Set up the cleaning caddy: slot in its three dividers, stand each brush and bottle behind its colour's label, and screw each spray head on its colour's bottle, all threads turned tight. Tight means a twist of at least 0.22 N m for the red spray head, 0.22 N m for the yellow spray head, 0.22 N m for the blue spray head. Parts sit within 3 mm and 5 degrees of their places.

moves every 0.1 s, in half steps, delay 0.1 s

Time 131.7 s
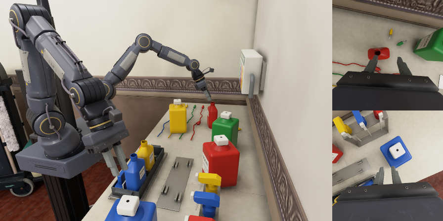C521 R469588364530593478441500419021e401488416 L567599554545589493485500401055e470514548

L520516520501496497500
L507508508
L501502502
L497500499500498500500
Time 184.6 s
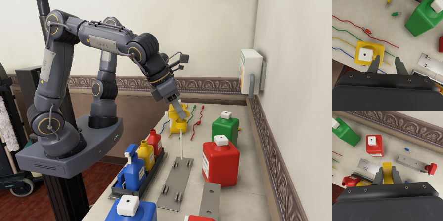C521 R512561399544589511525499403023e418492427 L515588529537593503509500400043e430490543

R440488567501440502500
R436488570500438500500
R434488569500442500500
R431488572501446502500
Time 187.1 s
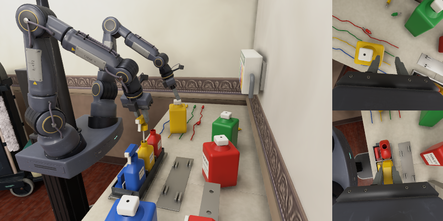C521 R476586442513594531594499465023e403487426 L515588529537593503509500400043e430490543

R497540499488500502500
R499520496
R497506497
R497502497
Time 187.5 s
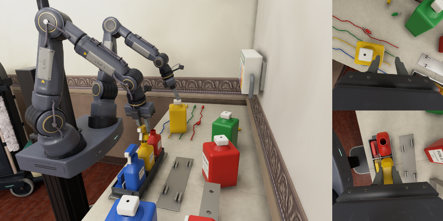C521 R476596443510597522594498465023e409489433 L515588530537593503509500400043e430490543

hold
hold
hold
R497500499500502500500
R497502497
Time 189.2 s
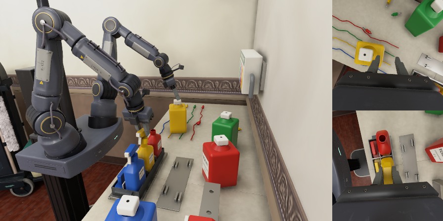C521 R475598440512595530593499464023e411489427 L515588529537593503509500400043e430490543

R497502497517500494500
R497504499515500494500
R497504499511500496500
R498504501
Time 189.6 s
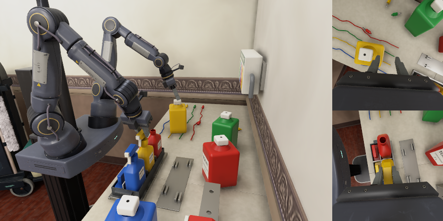C521 R475599439516590541593500464023e412490420 L515588529537593503509500400043e430490543

R498506501
R498506501
R497504499
hold
hold
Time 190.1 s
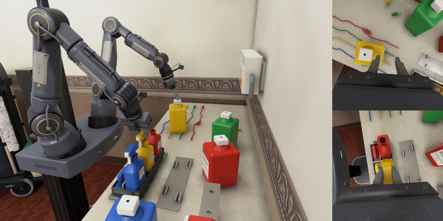C521 R475600439516589542593500464023e413490418 L515588529537593503509500400043e430490543

hold
Re503502484
Re502502470
Re502504465
R497506499500504500500e499504468
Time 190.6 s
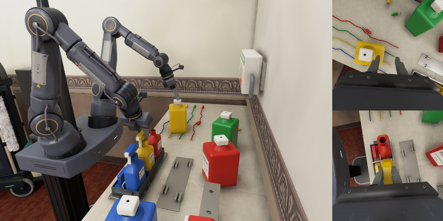C521 R475600439516589542593500464023e413490415 L515588529537593503509500400043e430490542

R497506499500518500500e492502479
R497504499500536500500
R499506498500556500500
R499506498500572500500
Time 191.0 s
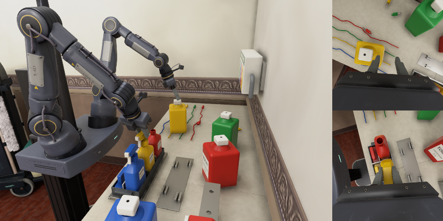C521 R476600439522589539588500452023e410490411 L515588529537593503509500400043e430490542

R499506498500582500500
R499506496501586502500
R499508496501588502500
R499508496501588502500e478508653
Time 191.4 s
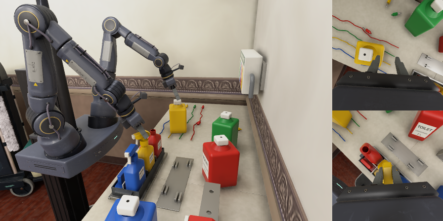C521 R476600438540589521547500412023e403487421 L515588529537593503509500400043e430490542

R497506497501574502500
R497506497500560500500
R497506497500544500500
R497504497500528500523
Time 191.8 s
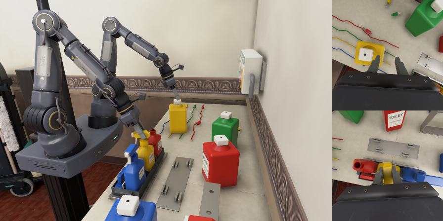C521 R476600438545589500499500400023e398491450 L515588530537593503509500400043e430490542

R499504496500516500500
hold
hold
R497500499
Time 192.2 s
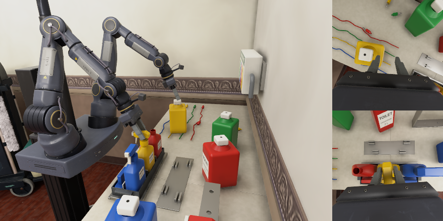C521 R476601437544589492481500402040e396494459 L515588530537593503509500400043e430490543

hold
R497496499
R497486499
R498472501
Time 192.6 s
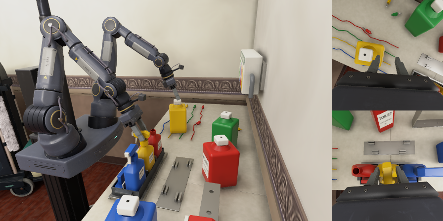C521 R476600437544589491480500402046e396494459 L515588530537593503509500400043e430490543

R498458501498496501500e469494492
R497452499495490504500e468486476
R497466497488470509500e484484463
R497486497477446513500e504484460
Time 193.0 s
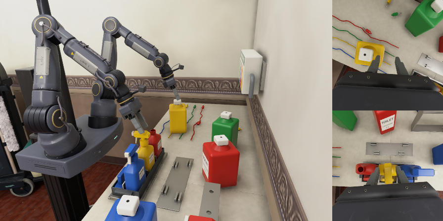C521 R476592438543590492487497401046e390493457 L515588530537593503509500400043e430490543

R497496499468422518500e517484453
R496496500465408521500
R496496500466400523500
R496498500468398523500
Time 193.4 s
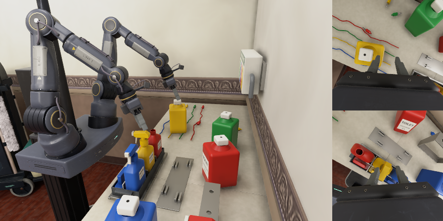C521 R476591438534594494547477415046e393489447 L515588530537593503509500400043e430490543

R496498500472394521500e529492445
R496498500473394520500
R496500500475390520500
R496502500482392520500e530502455
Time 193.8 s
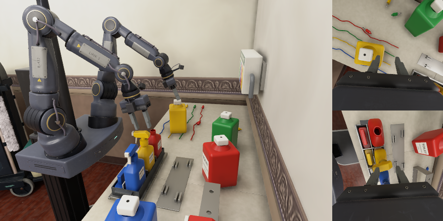C521 R476590438522597495595477481046e399487434 L515588529537593503509500400043e430490543

R496500500485392518500
R496500500487390517500
R494502500490390519500e532506471
R496504500494394517500
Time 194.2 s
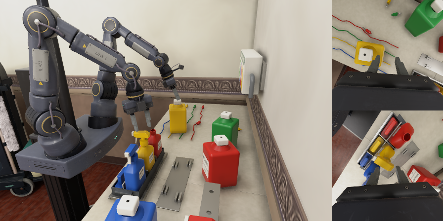C521 R475591438512599498585491551046e405488425 L515588529537593503509500400043e430490543

R496504500497402514500
R496506500500420511500
R496518500501446508500
R497532499500474504500e525508510
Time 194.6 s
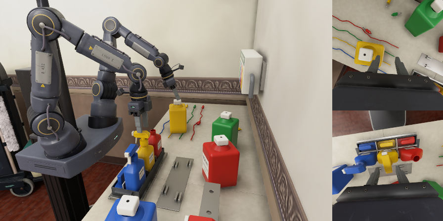C521 R475592438501600500527500596046e411489419 L515588529537593503509500400043e430490543

R498536501501490502500
R498528501500498500460
R497516499499500498460
R497504499499500498460
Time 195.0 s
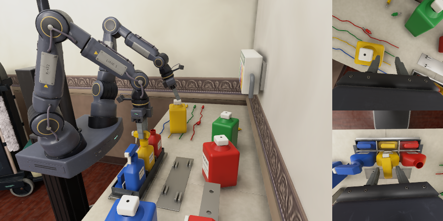C521 R475599438500600499519501598046e416491421 L515588530537593503509500400043e430490543

R497500499502500499460
R497498499500500500472
hold
R497500499500504500500
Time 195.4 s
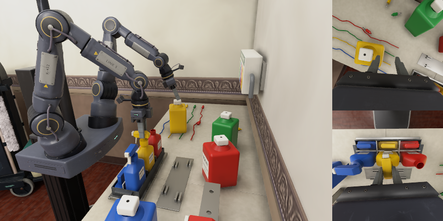C521 R475599438500600499519501598023e416491421 L515588529537593503509500400043e430490543

R497500499502518499500
R497500499502536499500
R498500501500556500500
R498500501500574500500e498498530
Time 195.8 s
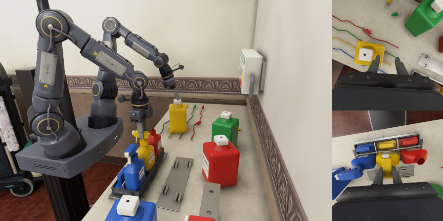C521 R475600438500600500537500593023e416491422 L515588529537593503509500400043e430490543

R497500499500594500500
R497500499500608500500
R497500499500614500500e494502547
R497500499500616500500
